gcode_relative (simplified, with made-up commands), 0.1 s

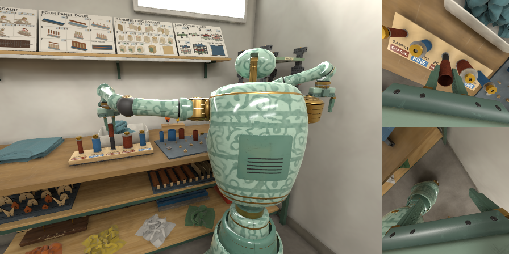R 319 -418 267, 0 0 -100, 0 -100 0, 110. L 262 756 166, 0 0 -100, 66 -75 0, 28. Base. Camera -737 209 445, 96 7 -26, 7 -100 -1

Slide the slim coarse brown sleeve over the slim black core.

T2 G91 G1 X-0.2 Y-0.6 Z-3.4 A0.0 B0.0 C0.0 S23.1
